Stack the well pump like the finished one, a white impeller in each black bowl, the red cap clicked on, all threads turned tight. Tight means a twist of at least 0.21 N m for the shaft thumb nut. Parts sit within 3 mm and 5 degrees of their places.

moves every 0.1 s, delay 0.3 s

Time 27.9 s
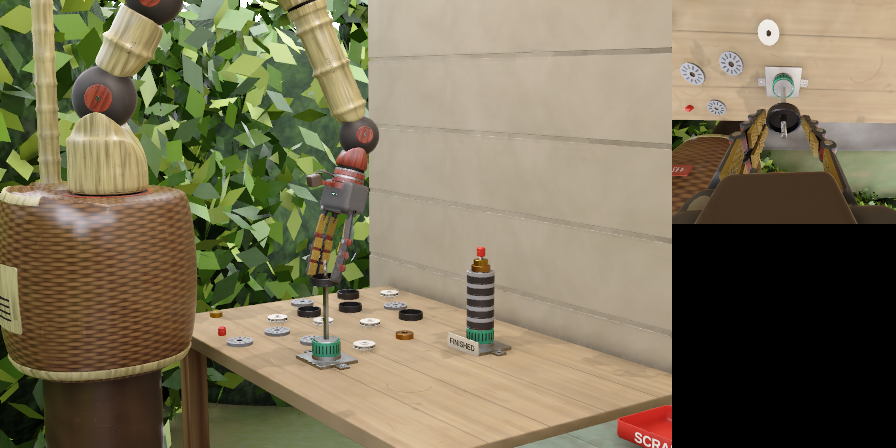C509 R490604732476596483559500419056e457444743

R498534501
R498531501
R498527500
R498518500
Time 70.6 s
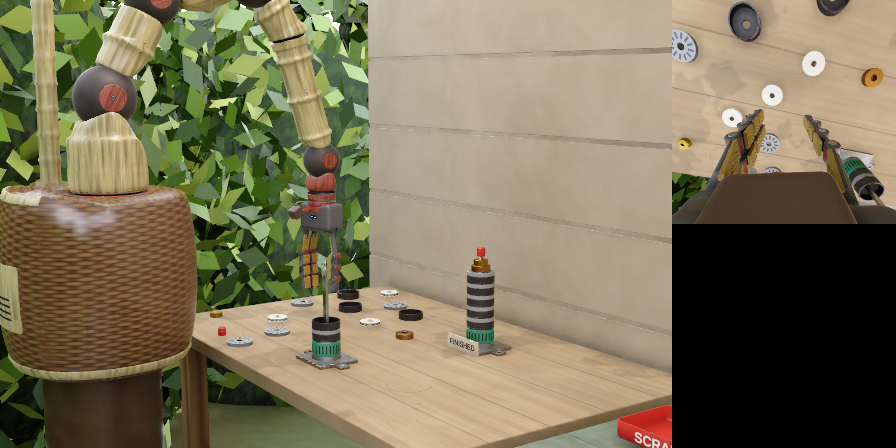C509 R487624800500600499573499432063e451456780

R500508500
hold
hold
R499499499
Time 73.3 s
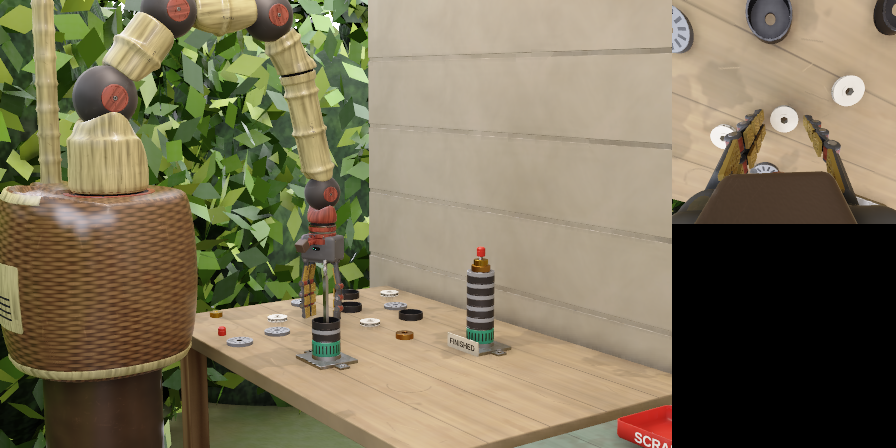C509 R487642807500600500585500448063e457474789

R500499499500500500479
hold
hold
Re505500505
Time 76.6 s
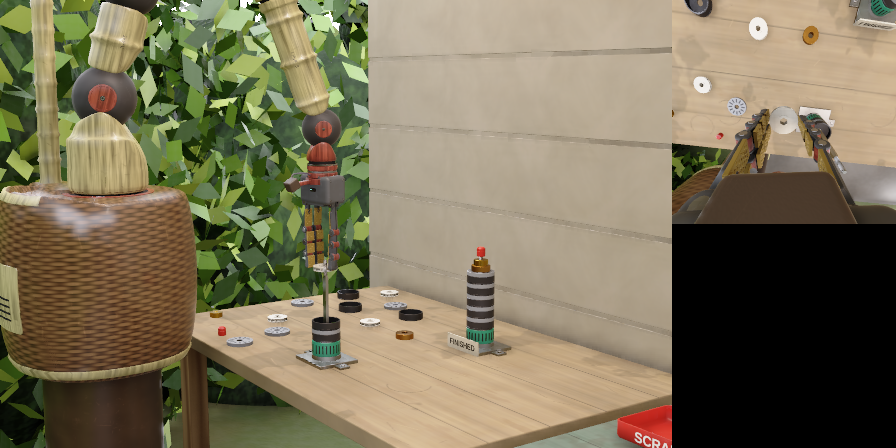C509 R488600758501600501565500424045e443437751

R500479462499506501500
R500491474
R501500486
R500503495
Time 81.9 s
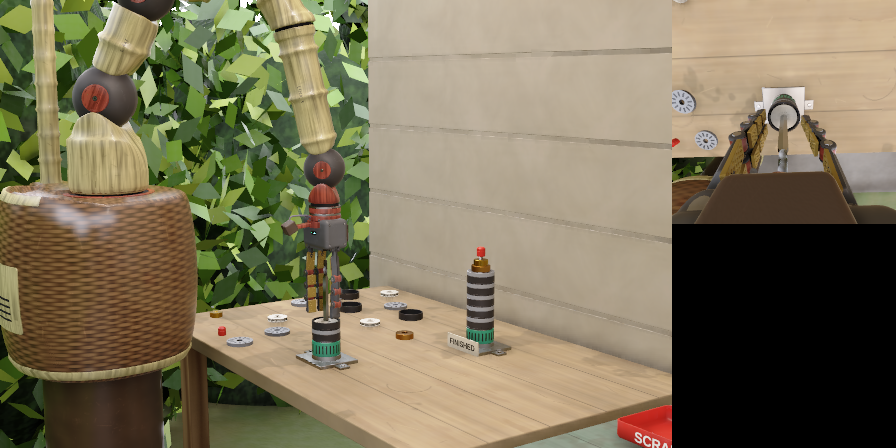C509 R489619731500600500553500415056e455451734

R493451505
R486458510
R474472518
R465486524
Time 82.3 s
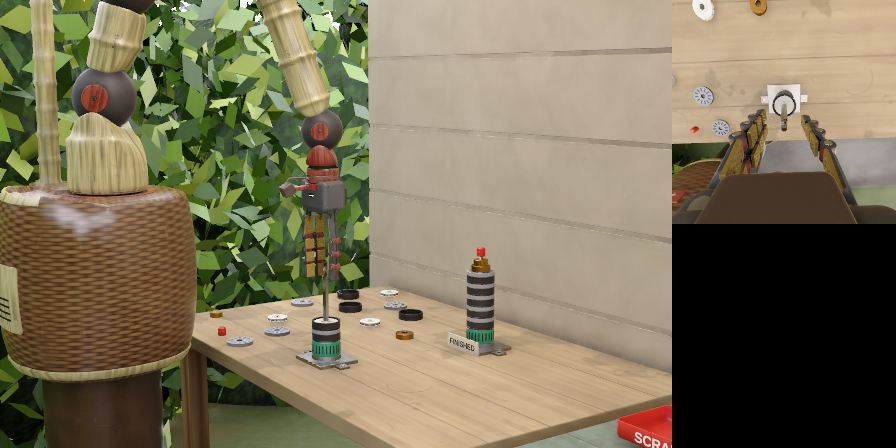C509 R489599731501600500553500415056e442436736

R459503527
R460515527500500500518
R462526525
R465531523
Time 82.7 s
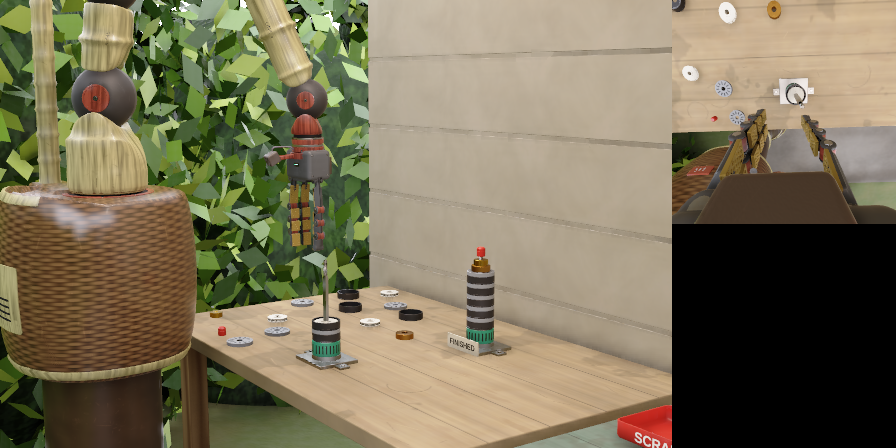C509 R479587738500600500553500415056e429426740

R467535521
R469537520
R469539519
R470539519
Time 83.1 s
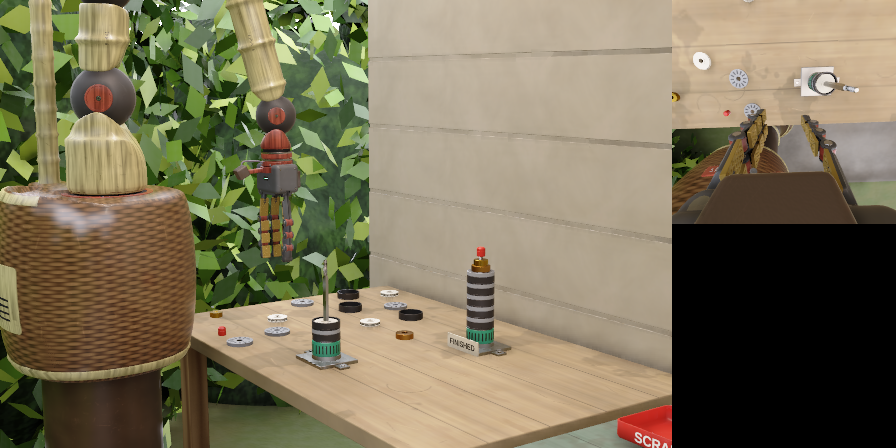C509 R464597750501600499553499415056e429429747

R472540518
R474541516
R479539512
R485535509
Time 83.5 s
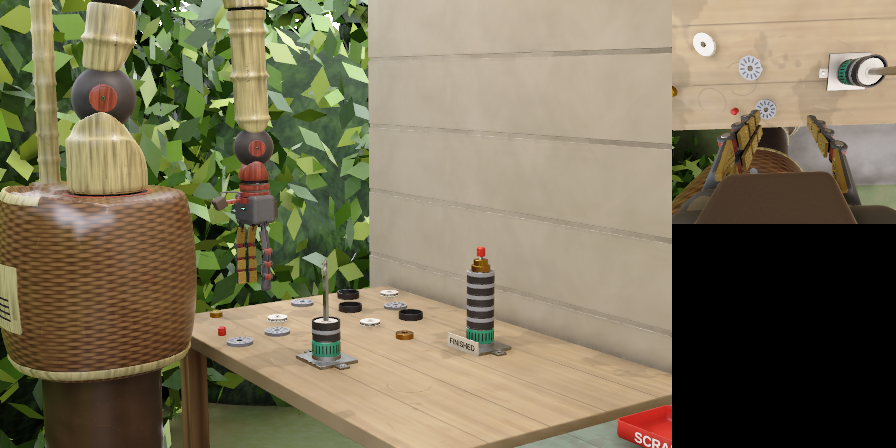C509 R451614758500600500553500415074e439441756

R491525504
R496515501
R499506499
hold
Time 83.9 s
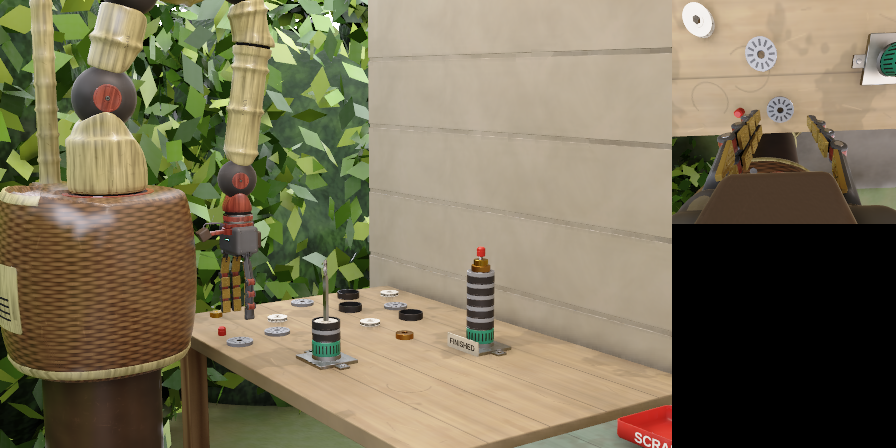C509 R442631765500600499553499415074e447458766

R499499499
hold
hold
hold
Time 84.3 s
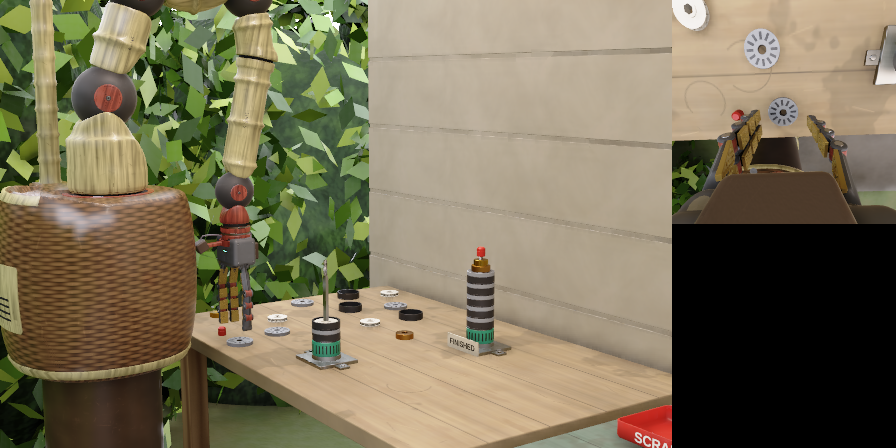C509 R441635765500600500553500415074e449462768

R500499499
R500499498
R500499498
hold
hold
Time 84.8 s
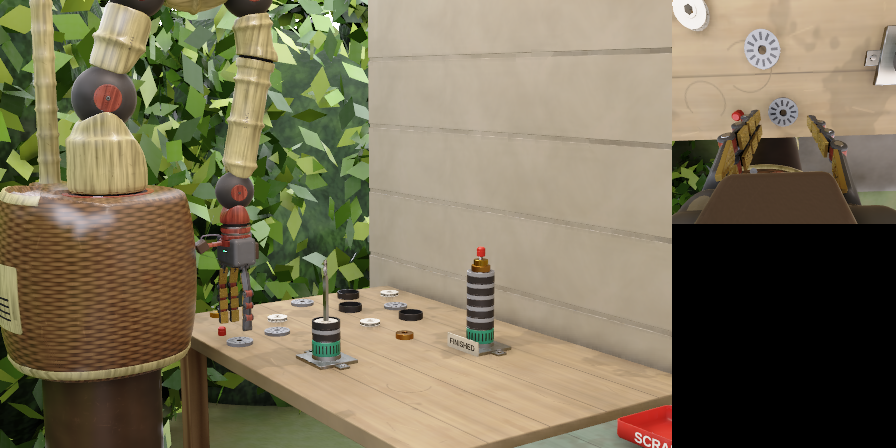C509 R442635765500600500553500415074e449462768

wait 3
R500505500500498500500
R500511501500496500500
R500515502500495500500
R500516502500495500500
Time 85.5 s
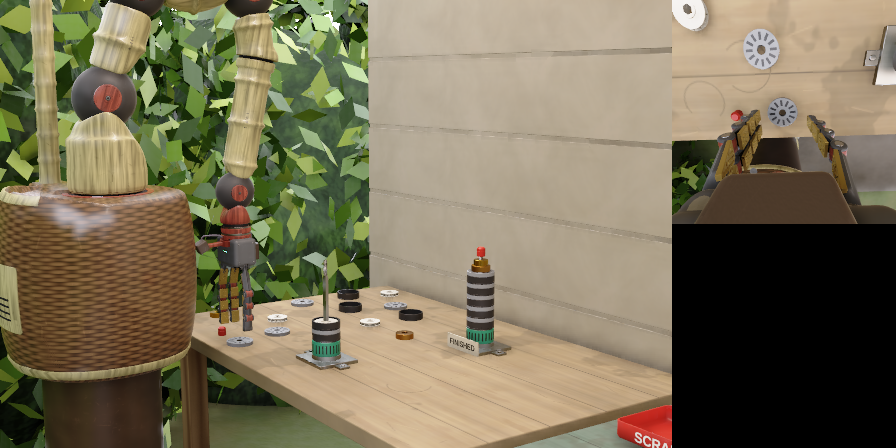C509 R442635765500600500553500415074e449462767

R500512500
R499507499
R500502499
hold
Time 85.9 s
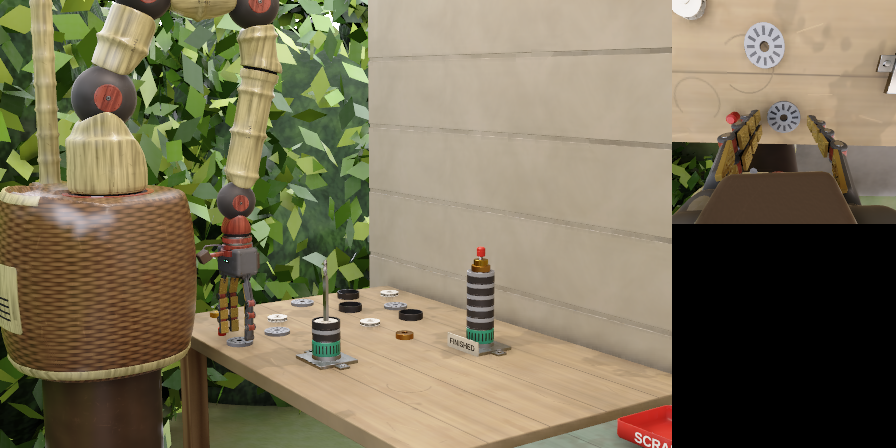C509 R442642766500600500559500419074e452469770

hold
R499499499500500500478
hold
hold
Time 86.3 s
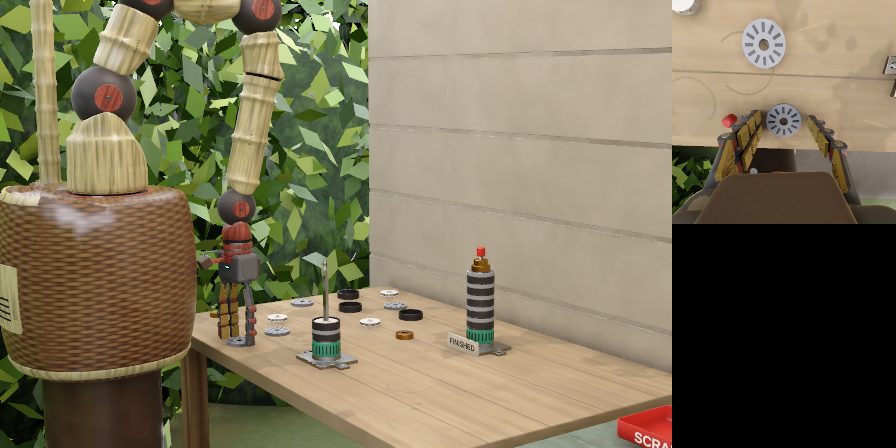C509 R442644766500600500559500419074e453471770

hold
hold
hold
hold
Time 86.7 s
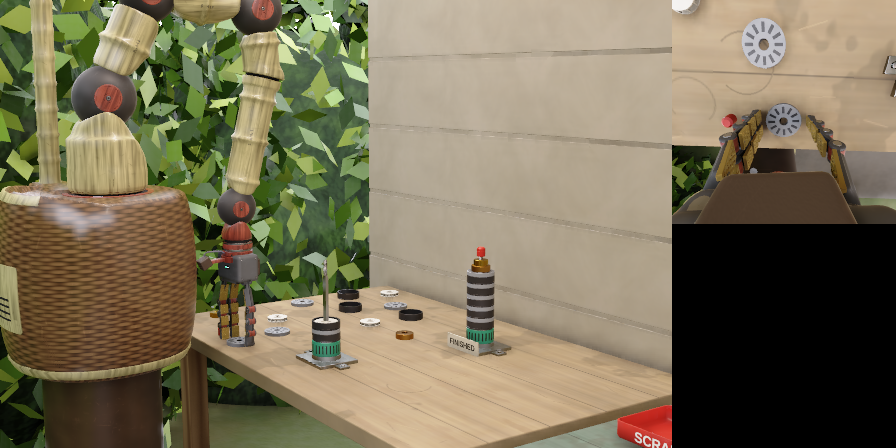C509 R442644766500600500559500419069e453472770

hold
R499499499500500500495
hold
hold
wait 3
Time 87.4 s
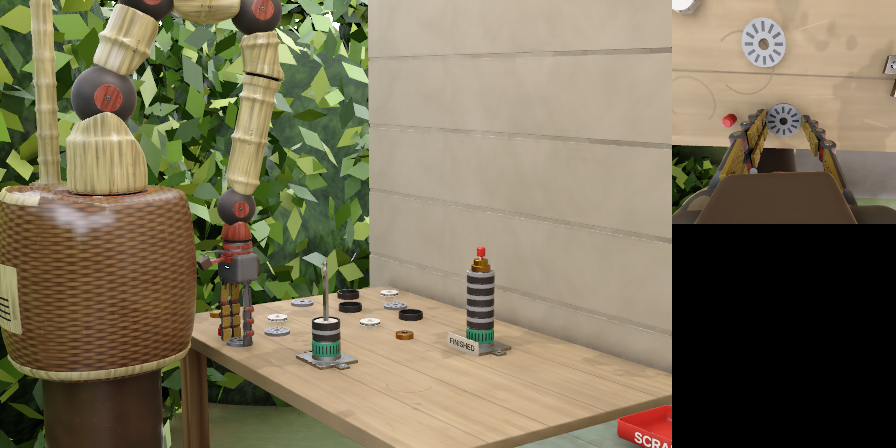C509 R442644766500600500559500419056e453472770

hold
R500491499
R502481498
R509467494
R515457489
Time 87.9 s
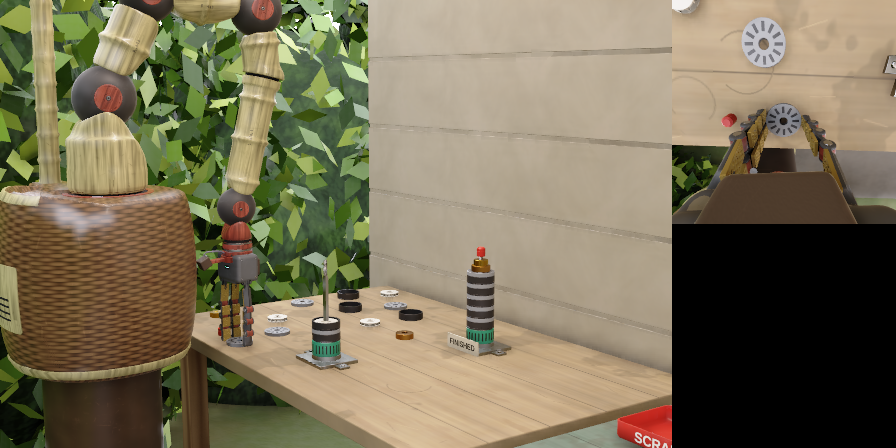C509 R442644766500600500559500419056e453472770

R520452485
R523453482500500500500
R526454481
R527455481
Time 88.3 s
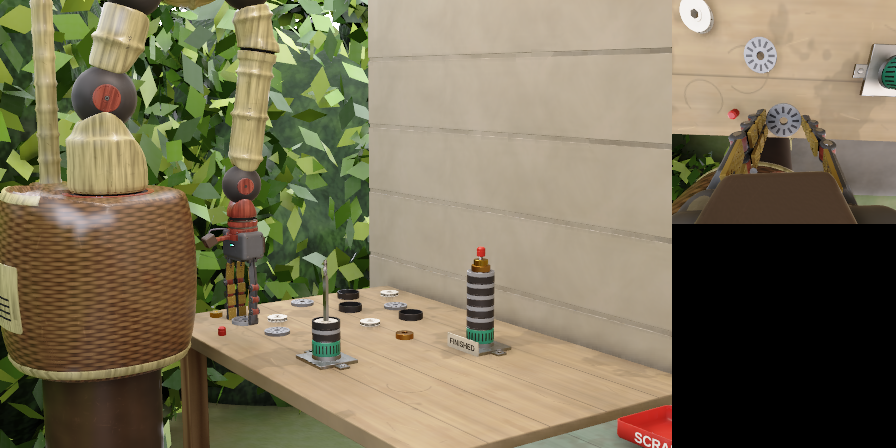C509 R446629762500600500559500420056e448458764

R528455481
R529456480
R531459477
R534463475
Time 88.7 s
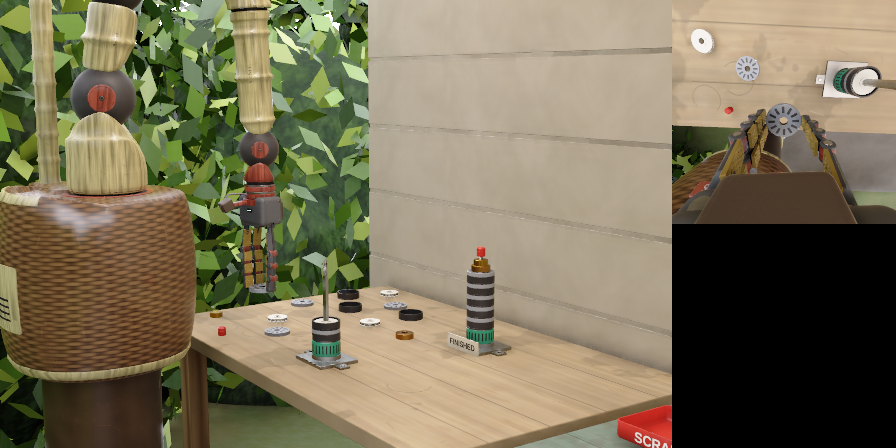C509 R457610754500600500559500420056e439440752

R538470473
R540476471
R539484472
R535490475
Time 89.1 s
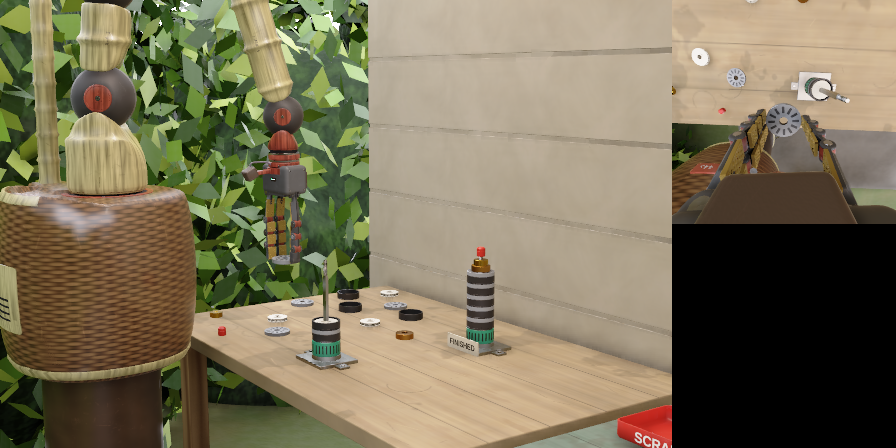C509 R471593744500600500559500420056e430429744

R524496482
R514497489
R504498496
hold
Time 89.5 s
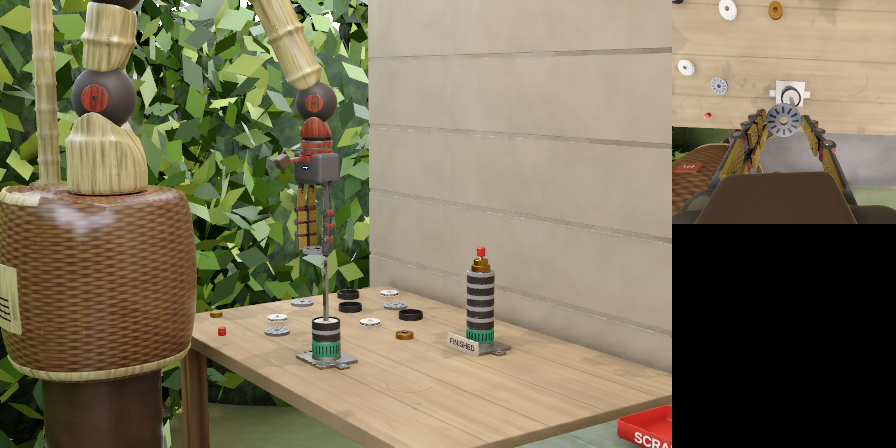C509 R487588733500600500559500420056e433428738

R498498500
R499498500
R499499500
R499504500
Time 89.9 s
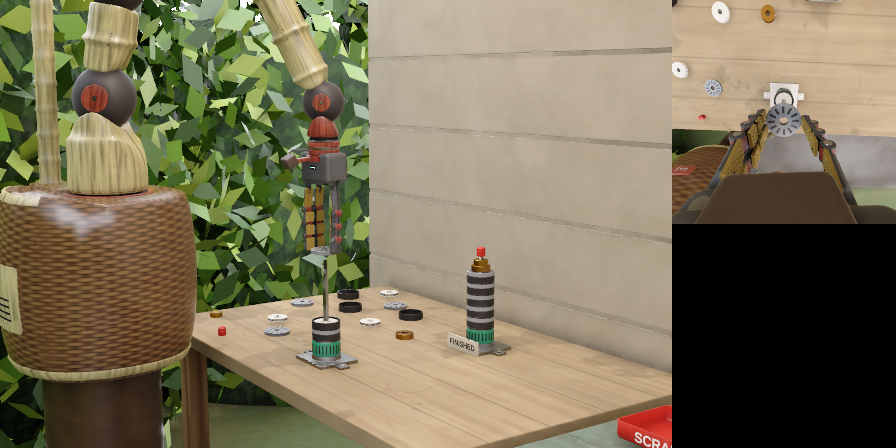C509 R489588731500600500559500420056e435429736

R499508500
R498512501
R498513501
R499516500
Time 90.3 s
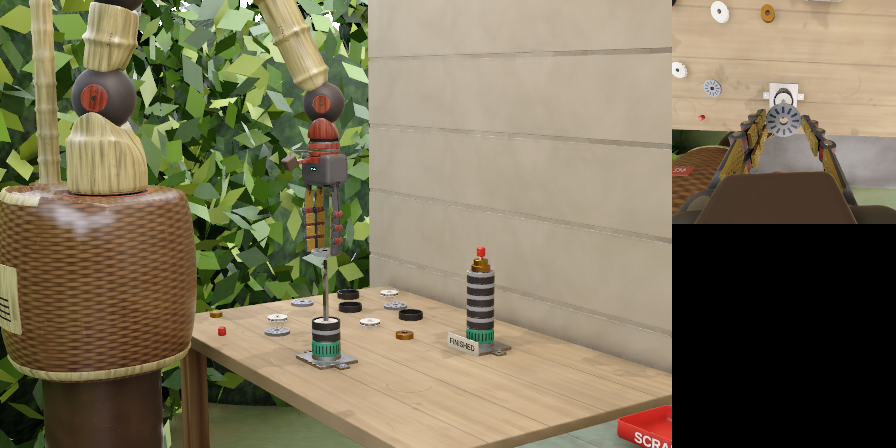C509 R489589731500600500559500420056e435430736

R498517500
R498516500
R498513500
R498517500
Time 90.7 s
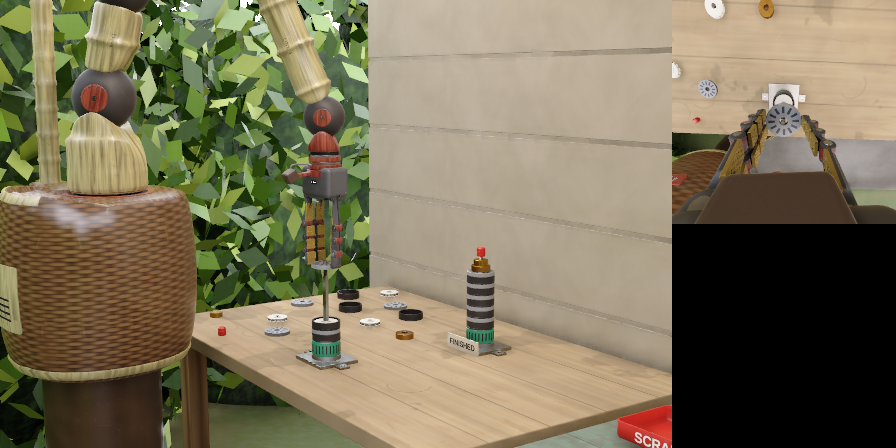C509 R489596731500600500559500420056e440434736

R498524500
R499530500
R499532500
R499530500
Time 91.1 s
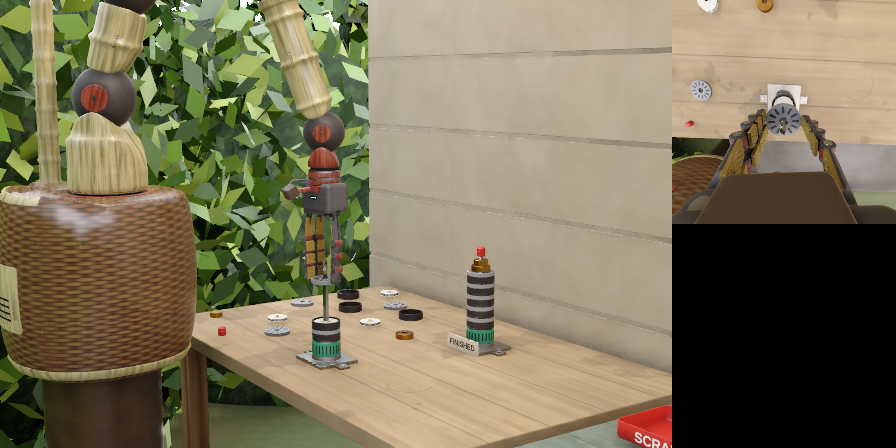C509 R489604731500600500559500420056e445439735

R498525500
R498516500
R498509500500500500511
R499503500
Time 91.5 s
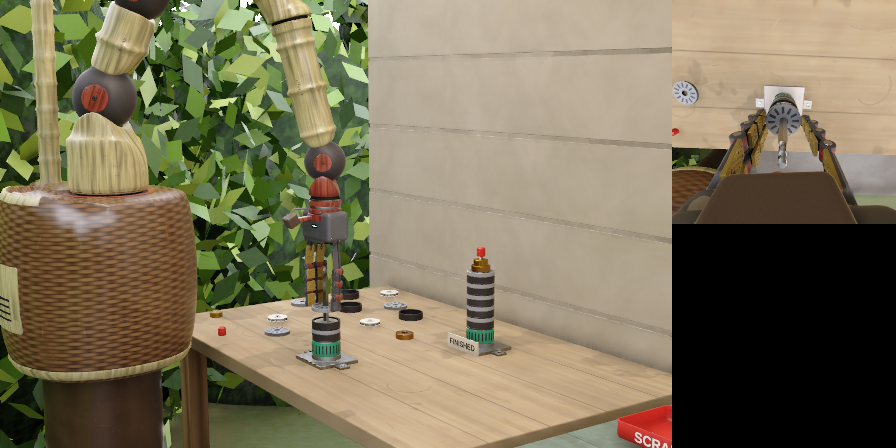C509 R489618731500600500559500420055e454449735

hold
hold
Re508498499
hold
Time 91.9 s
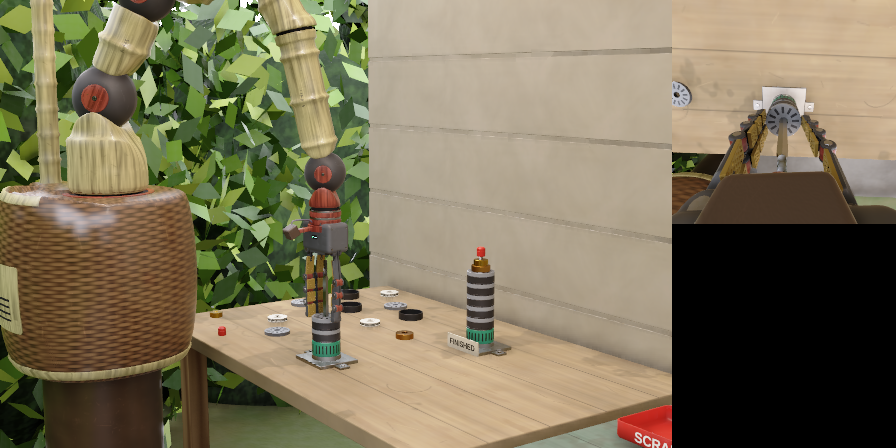C509 R489622731500600500559500420058e457454734

hold
hold
hold
hold
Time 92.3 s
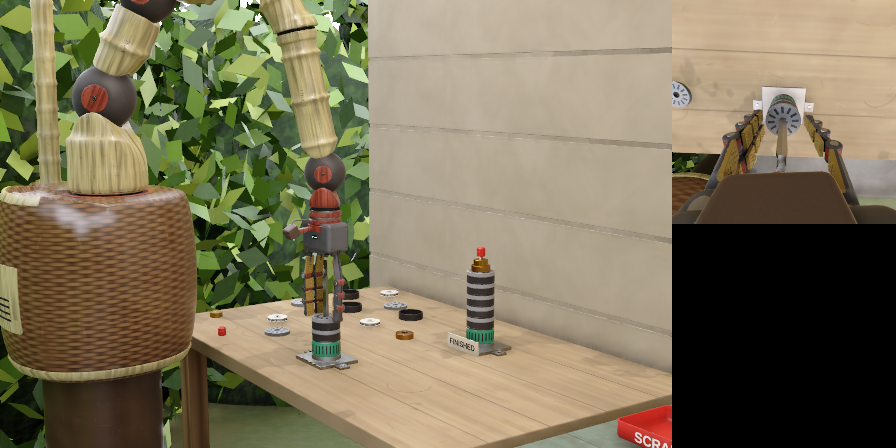C509 R490622731500600500559500420067e458454734

hold
R497498501
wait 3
R499490501
R499479501
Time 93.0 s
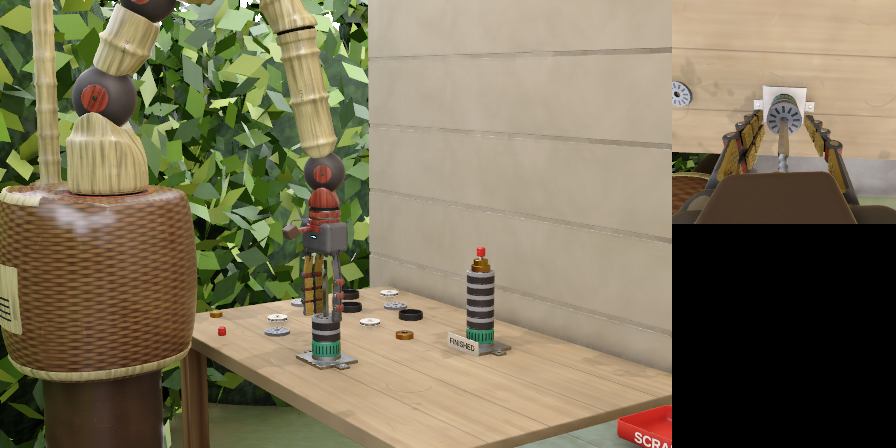C509 R489622731500600500559500420067e458453734

R499464500
R498453500
R499446500
R500446502
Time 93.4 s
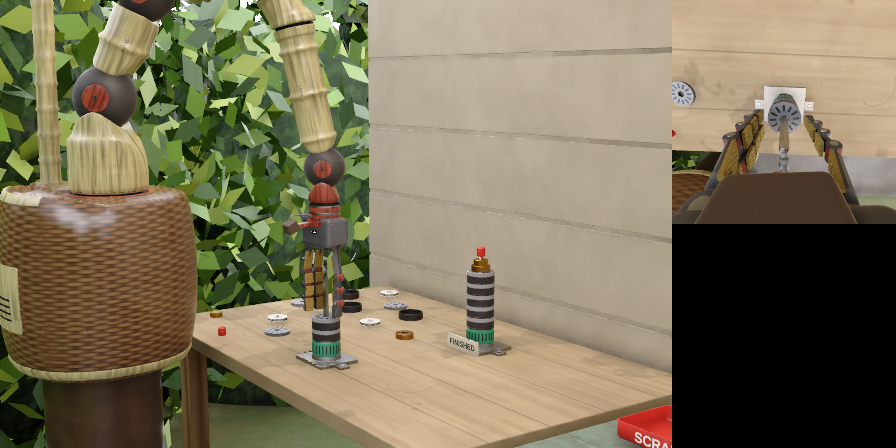C509 R489619731500600500559500420067e455450735

R504456509
R509470518
R516489529
R522504538
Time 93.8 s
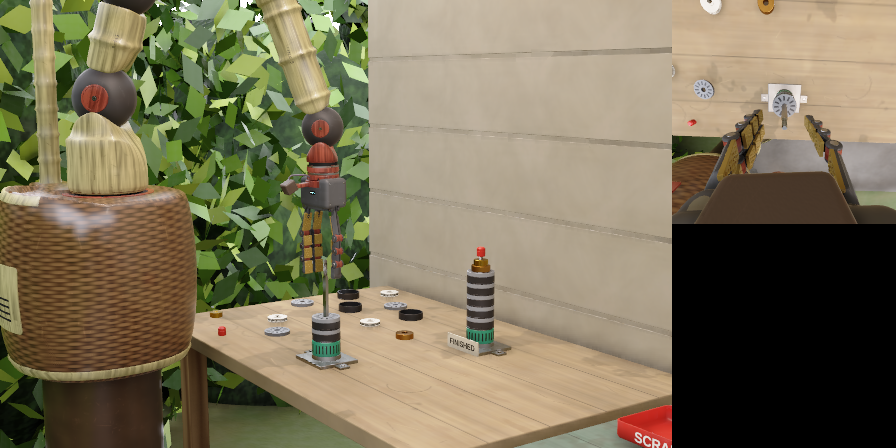C509 R489598731500600500559500420067e442435736

R523514544
R523517545
R523518545501500499500
R523518545501500499507
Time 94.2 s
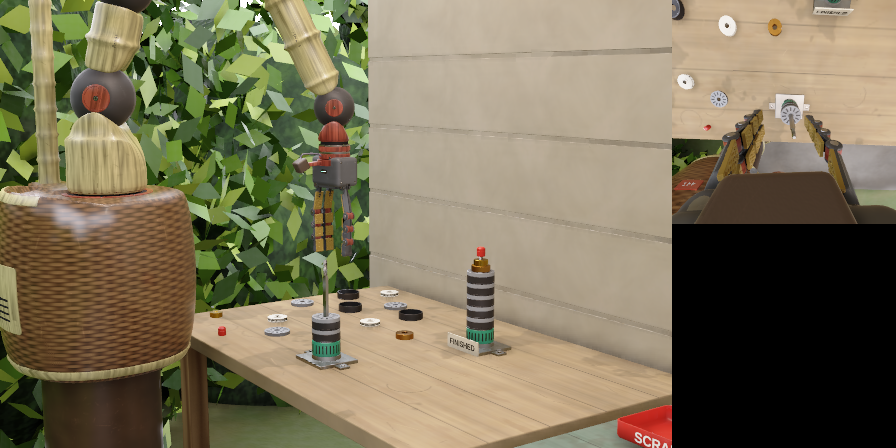C509 R496592743500600499559500419067e442433743

R523519545
R524519545
R524519545
R524519545
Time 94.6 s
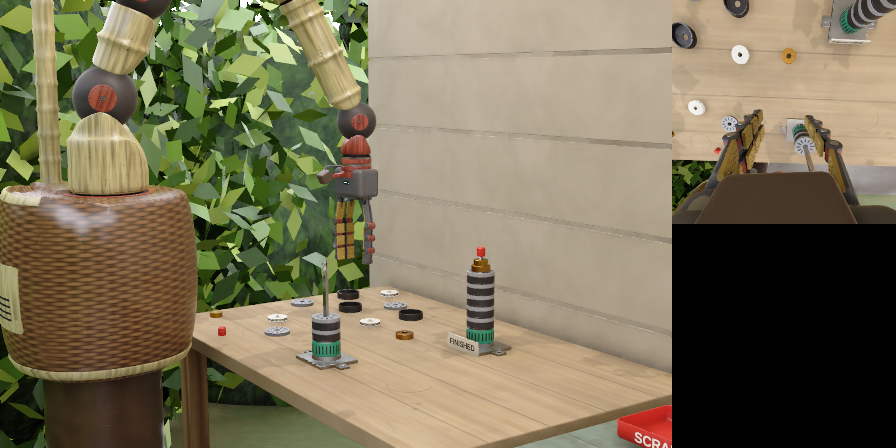C509 R507600762499600499559500419067e451442754

R524519545
R525518545
R524518544
R524520544
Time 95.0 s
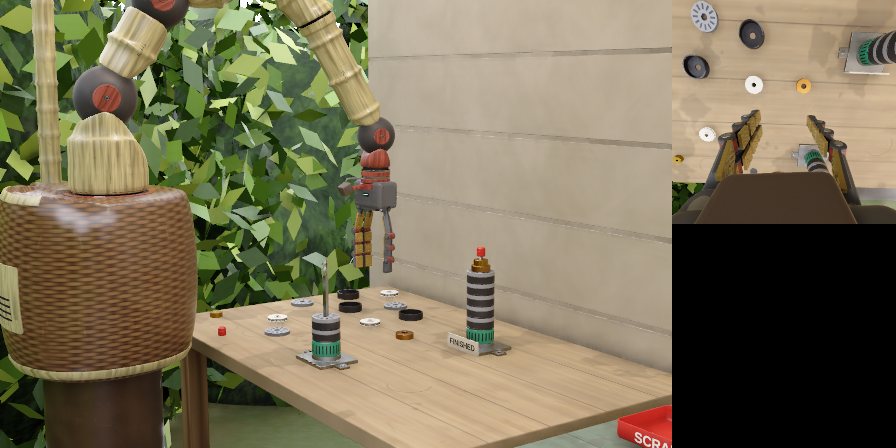C509 R518609782499600499559500419074e460454765

R524522544
R522524541
R519526535
R514527526
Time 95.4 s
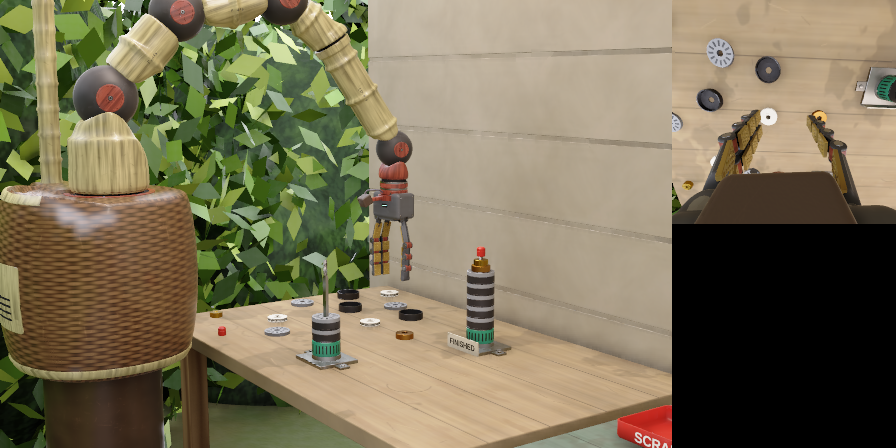C509 R529617801499600499559500419074e466467777

R507523514
R503515505
R501506500
R499501498
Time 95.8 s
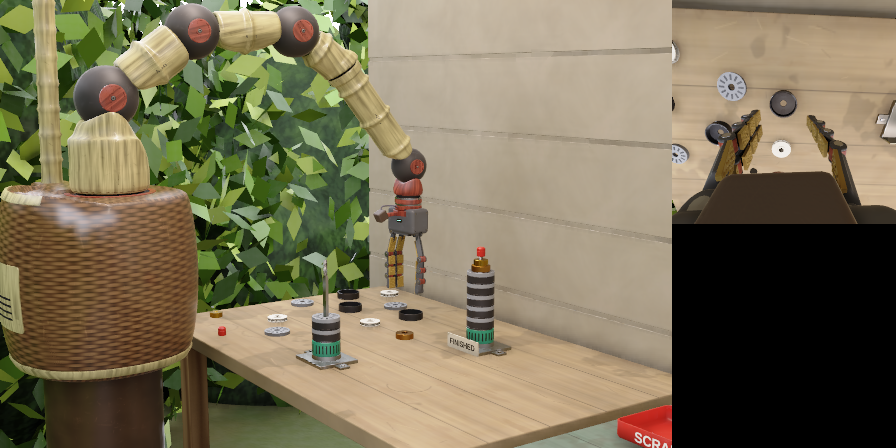C509 R537629816499600499559500419074e471484786

hold
hold
hold
hold
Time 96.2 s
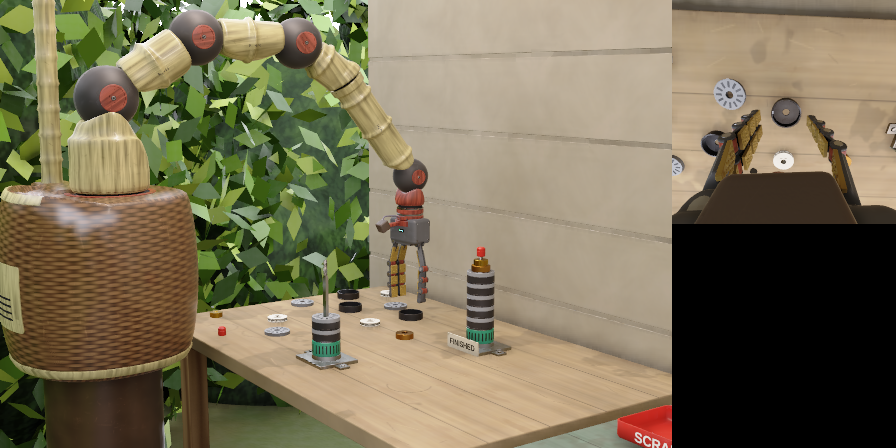C509 R538634818500600500559500419074e472488787

hold
R500498498
hold
R500498499
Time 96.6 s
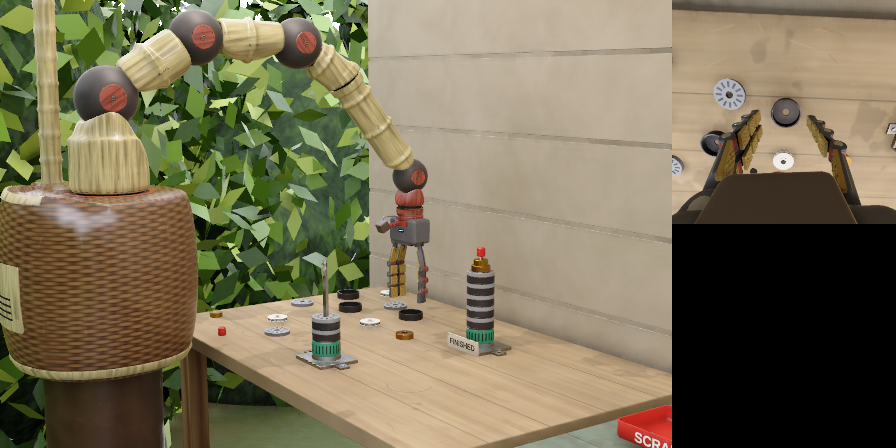C509 R538634818500600500559500419074e472488787

hold
hold
hold
hold
hold
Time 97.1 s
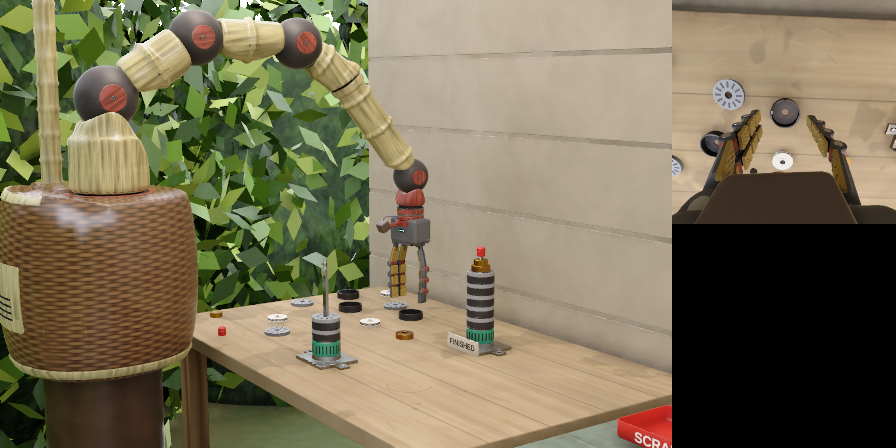C509 R539634818500600500559500419074e472488786

R500504499500498500500
R500511498500496500500
R499517498500494500500
R499518498500494500500
R500513499
R499507499
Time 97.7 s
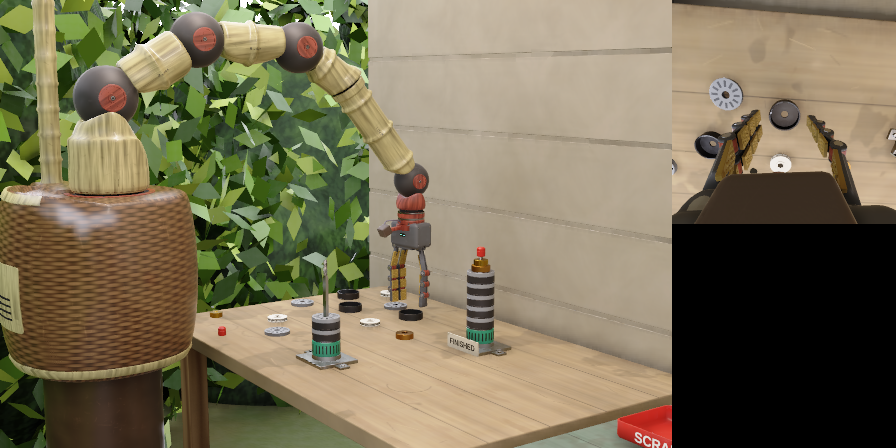C509 R539637817500600500562500422074e473490786

hold
R498499499
hold
R499499499500500499480
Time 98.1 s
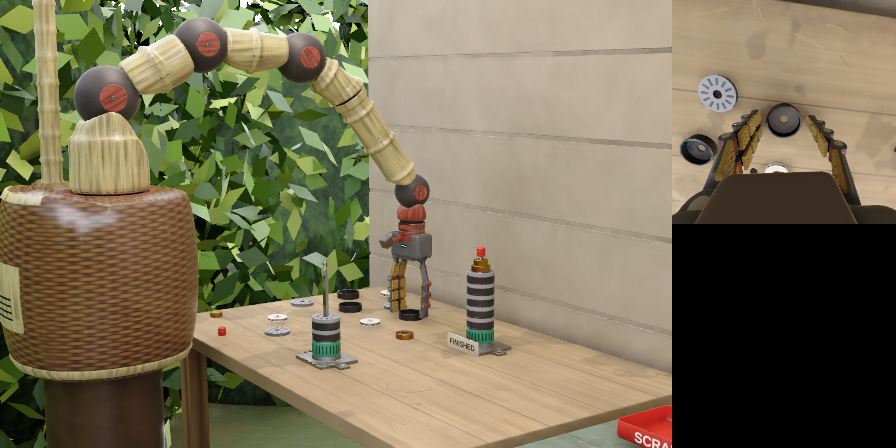C509 R539643817499600500566500425074e474496787

hold
hold
hold
hold
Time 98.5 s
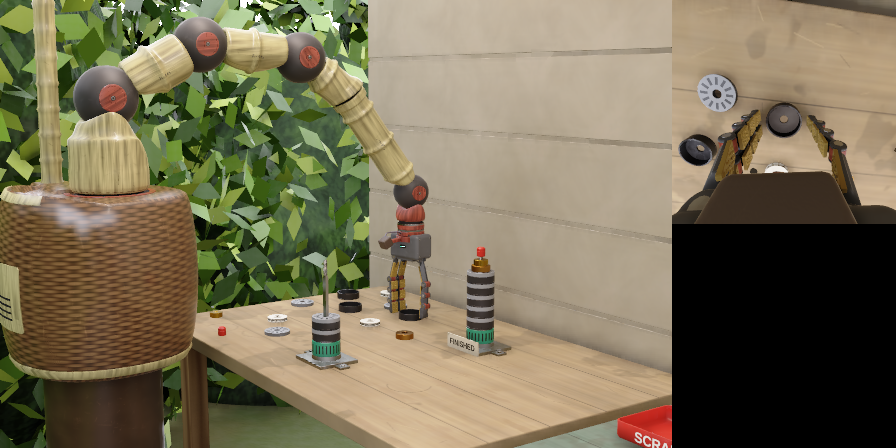C509 R539643817500600500566500425074e474496787

hold
hold
hold
R499490498501500500496
